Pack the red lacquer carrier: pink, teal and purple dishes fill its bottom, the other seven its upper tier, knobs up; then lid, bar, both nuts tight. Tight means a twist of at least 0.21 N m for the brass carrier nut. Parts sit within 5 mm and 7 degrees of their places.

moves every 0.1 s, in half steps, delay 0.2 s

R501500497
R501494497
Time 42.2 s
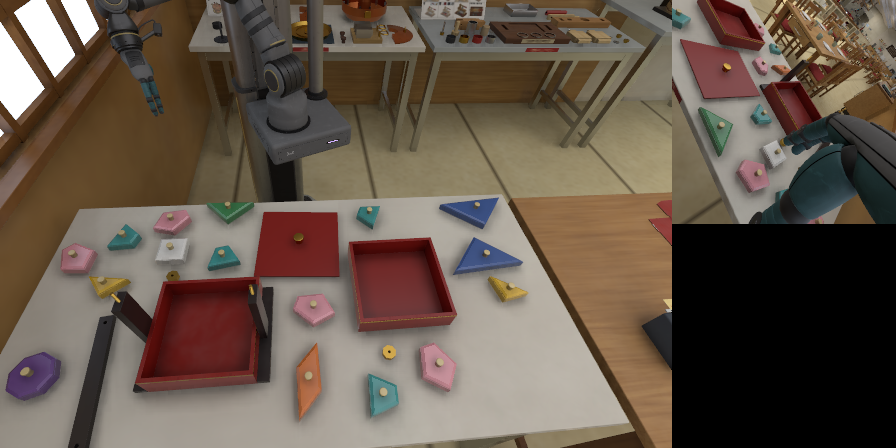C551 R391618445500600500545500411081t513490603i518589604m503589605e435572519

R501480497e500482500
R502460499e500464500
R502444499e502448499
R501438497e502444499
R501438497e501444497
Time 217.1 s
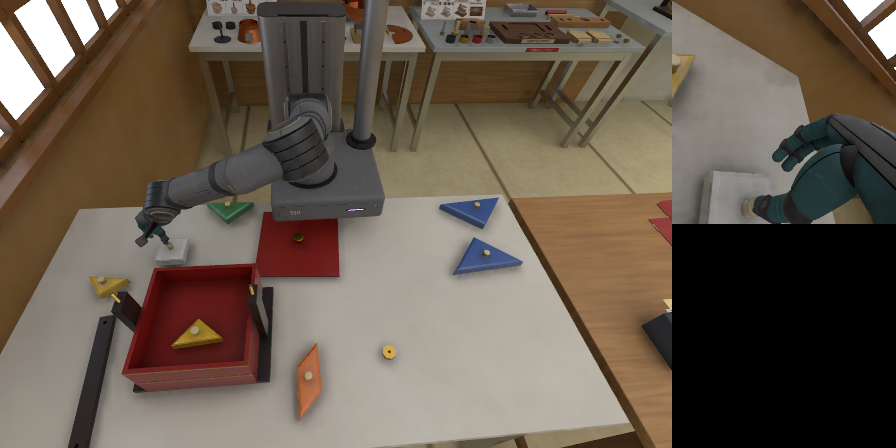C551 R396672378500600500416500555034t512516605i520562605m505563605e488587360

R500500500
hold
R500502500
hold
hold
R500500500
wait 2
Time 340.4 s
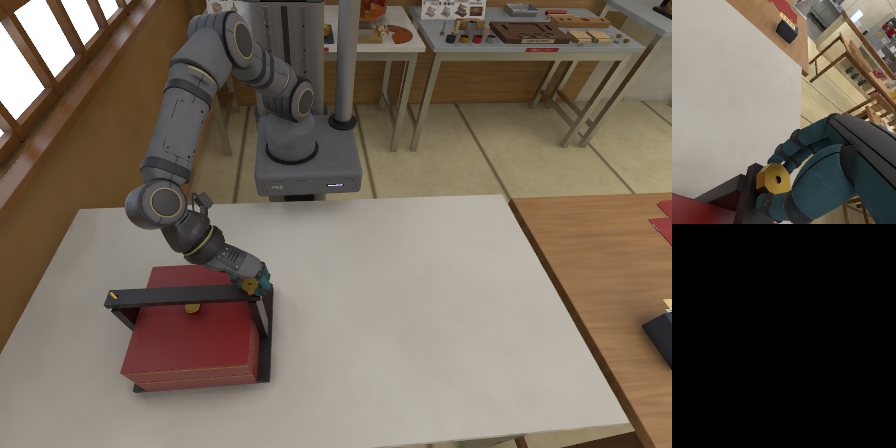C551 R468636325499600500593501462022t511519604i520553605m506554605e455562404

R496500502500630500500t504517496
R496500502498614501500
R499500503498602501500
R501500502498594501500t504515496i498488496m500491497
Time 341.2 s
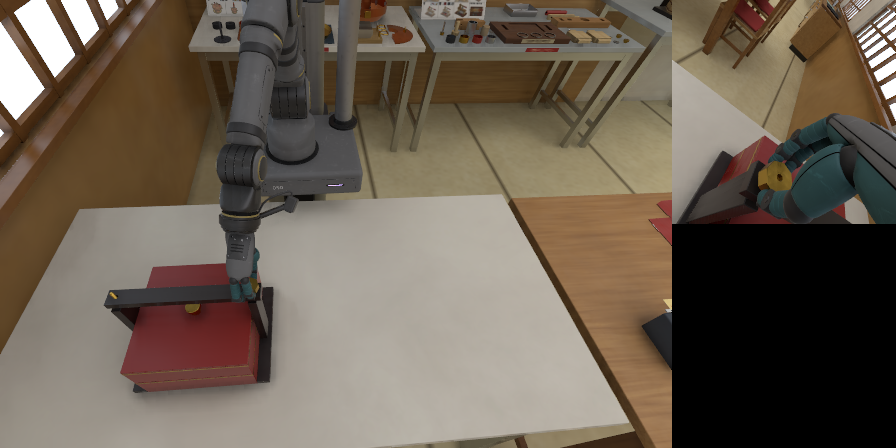C551 R467636325501600501481501402021t512521604i520554606m505556605e478550418

R500498500500636504500
R501498502498642505500
R501498502500646504500
R501498502500646504500
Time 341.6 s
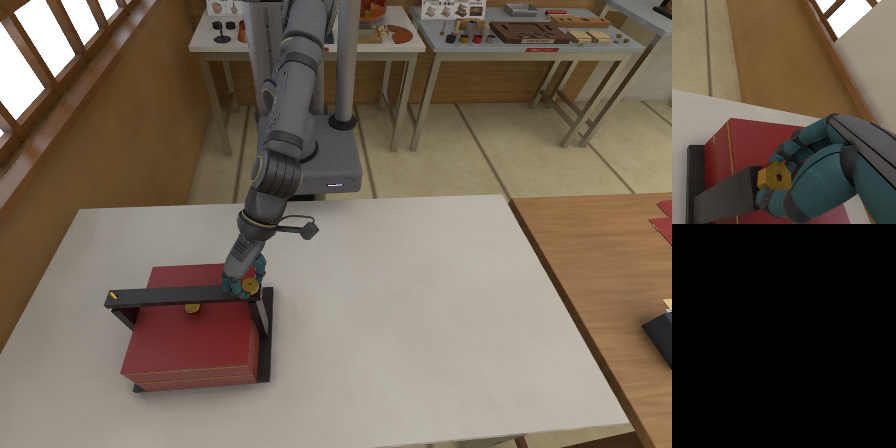C551 R467636325502600501419502441021t514521604i520554606m505555605e497557412

R503500501501646502500
R503500501501644502500
R504500503503610501500t501516496
R504500503503566501500
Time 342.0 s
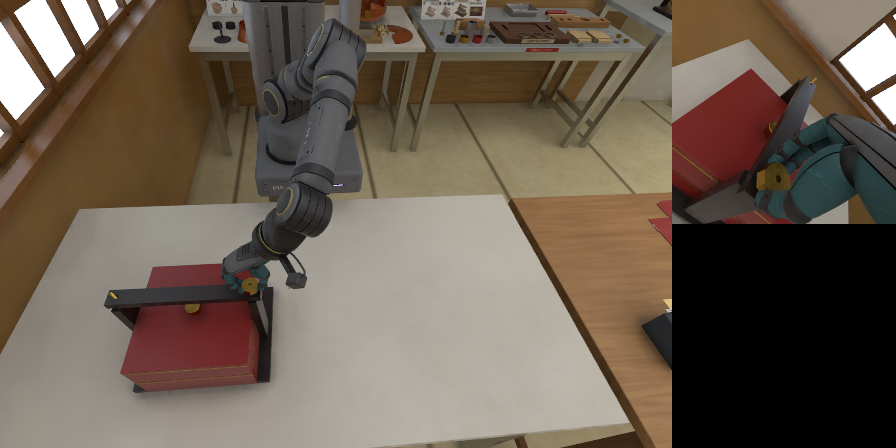C551 R467635325500600499400500510021t513520604i520554606m505554605e503569401

hold
Rt501514497i498490497m500493498
Rt501516496m500492497
Ri498489497
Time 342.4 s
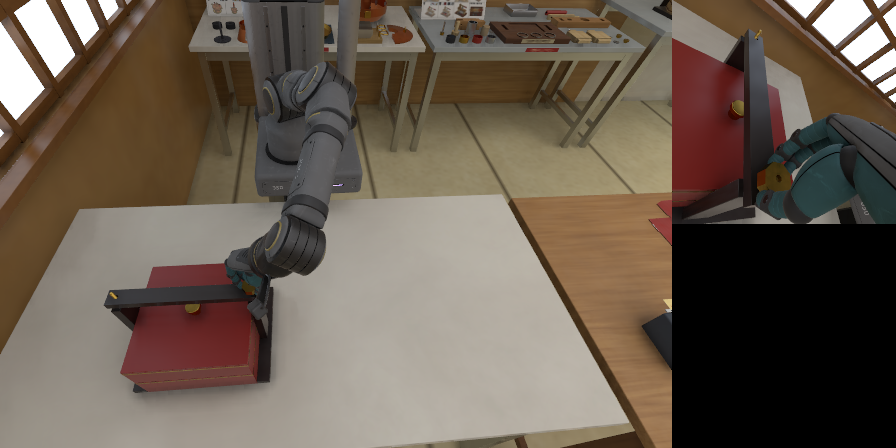C551 R467635325499600500417500556022t513520604i520554606m505554605e499580390

R500500500500500500500
hold
hold
hold
R500500500500500500500
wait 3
R500500500500498500500t501513497i499491497m500493498
R503500501502496499500t500506499i499496499m500497499
R503500501501494497500t500499500i500501500m500501500
R503500501501486497500t500499500m500501500
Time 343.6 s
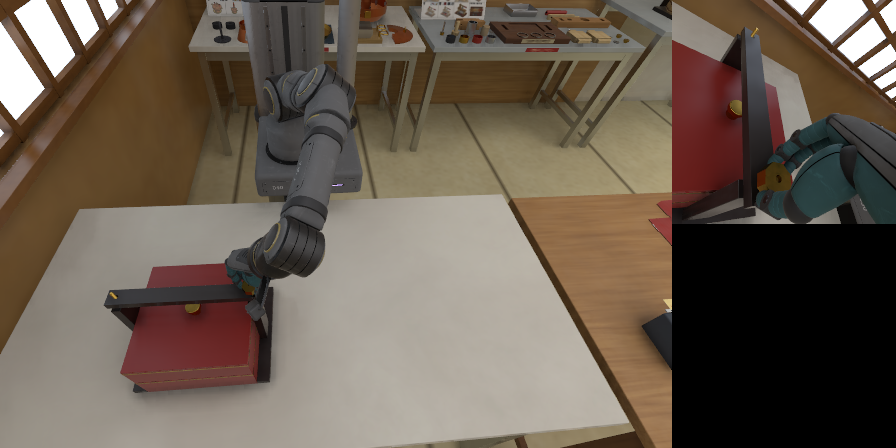C551 R467635325499600500417500556022t513520604i521554606m505555605e499580390

R502500499500450500500t500498500i500501500m500502500
R500500500500408500500t499498500i499502500m500502500
R500498500500374500500t500496500i499504500m500505500
R500498500500358500500t500495500i499510499m500508500
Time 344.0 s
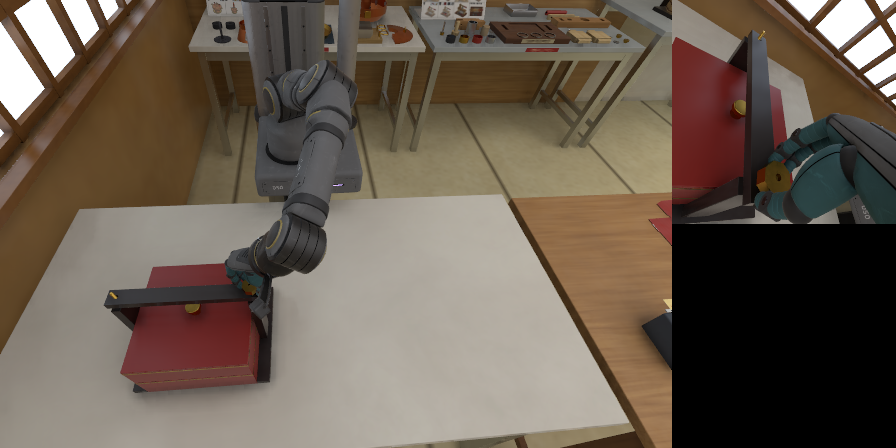C551 R467636325500600500410500543026t513518604i521557606m505557605e502575395

R500498500498354501500t500498500i500508499m500506500
R501500502498352501500i500504499m500503500
R503502501500352500500
R504502503500354500500i500499500
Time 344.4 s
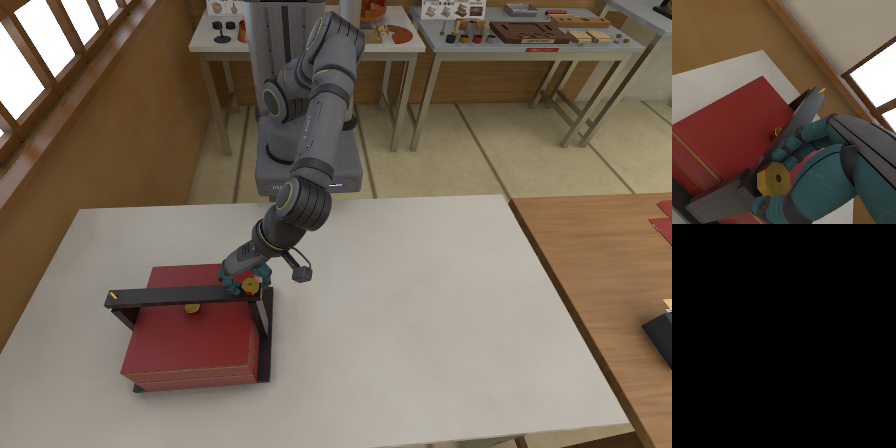C551 R467635325501600500403501478038t513514604i520564606m505564606e502563407

R503500501498368501500i500499500
R500496500496386500500
R499494498496400500500
R496492497496406500500
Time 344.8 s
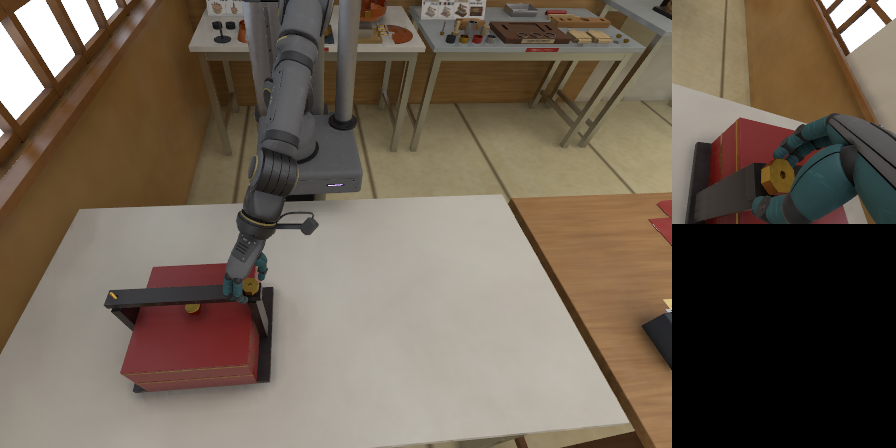C551 R467637325501600502449502414037t513515604i520564605m505564605e487552416

R495492496496406500500
R496492497497404499500
R498492496497392499500
R500494496498376496500
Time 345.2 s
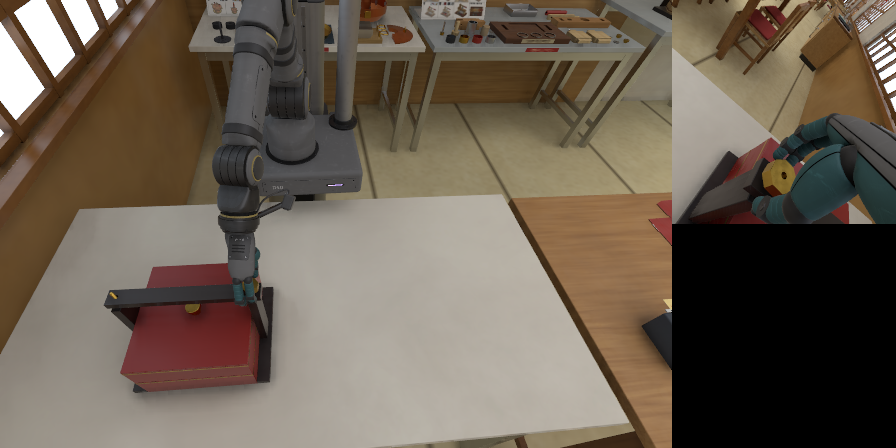C551 R467636325499600502502502400037t513515604i520564605m505564605e472550418

R500494496498362496500
R498496496497356495500
R497498499498352496500
R496500502498352496500
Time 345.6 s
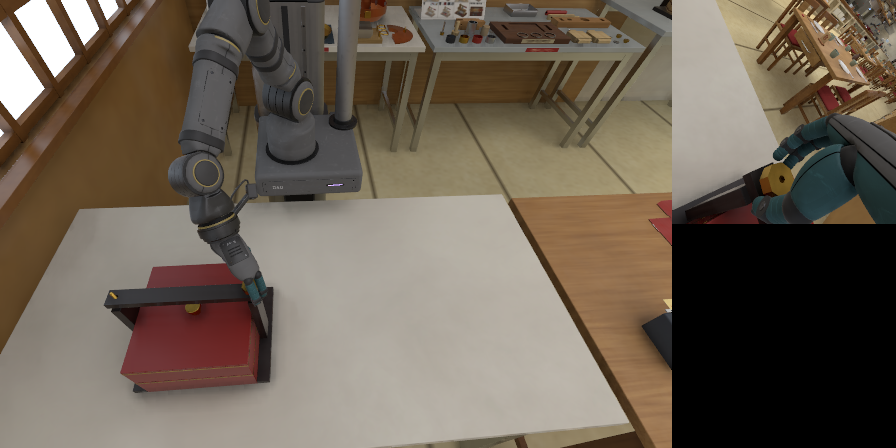C551 R468636325499600501571502429037t513515604i520564605m505564605e457557409

R496500502499352498500
R496500502502356499500
R495502503503388501500
R496502502503432501500
